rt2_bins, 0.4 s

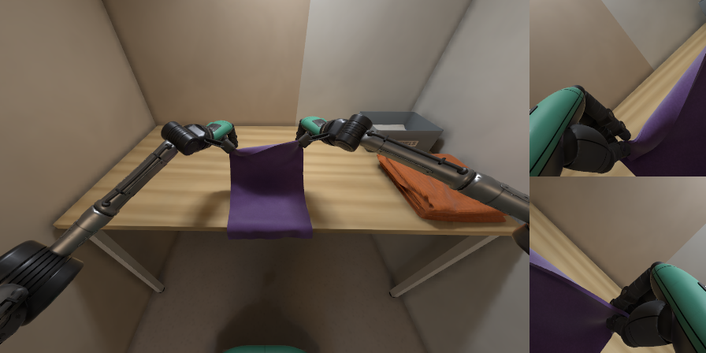R 665 -120 196, 44 15 -88, 83 29 47, 0, tips 15 44 124, 22 52 126, 3 49 126, -12 46 122, -27 48 109. L 662 110 184, 44 -16 -88, -82 32 -47, 0, tips 15 -39 125, 22 -55 127, 3 -49 127, -13 -47 122, -28 -49 109. Base. Head 0 34. Camera 142 0 505, 75 0 -66, 0 -100 0

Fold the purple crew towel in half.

0 131 128 125 128 128 128 255 128 128 128 128 128 128 128 128 128 128 128 128 128 128 128 130 128 126 128 128 128 255 128 128 128 128 128 128 128 128 128 128 128 128 128 128 128 128 128 128 128 128
